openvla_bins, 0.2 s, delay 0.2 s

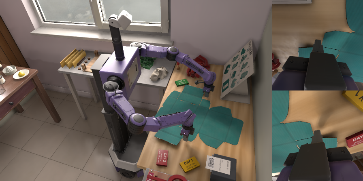R 331 325 1367, 7 79 61, -52 55 -65, 0. L 569 40 1645, 15 68 72, -51 68 -54, 0. Base. Camera 1219, -11 -74 -66

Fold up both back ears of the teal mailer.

131 135 133 128 128 128 0 130 136 133 128 128 128 0 128 128 128
